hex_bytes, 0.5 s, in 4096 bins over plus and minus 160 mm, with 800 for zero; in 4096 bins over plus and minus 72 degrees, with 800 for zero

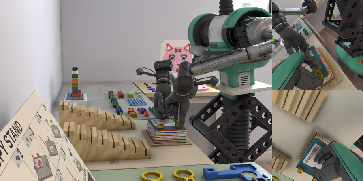R 100 297 1211, 1 35 -94, -6 94 35, 14, tips 15 32 124, 21 61 125, 4 62 126, -13 62 121, -28 64 110. L 164 317 1123, -1 100 0, 8 0 -100, 17, tips 15 -31 124, 23 -64 125, 5 -64 125, -10 -41 58, -21 -40 53. Base. Camera 391, 0 17 98, 100 -1 0

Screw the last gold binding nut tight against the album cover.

800800800800800800CFD8008008008008008008008008008008008008008008007F58187FD7EF803E34FAD8027C97D97FE8147F18008157F17F67EC7E27FA7F07F1800800800
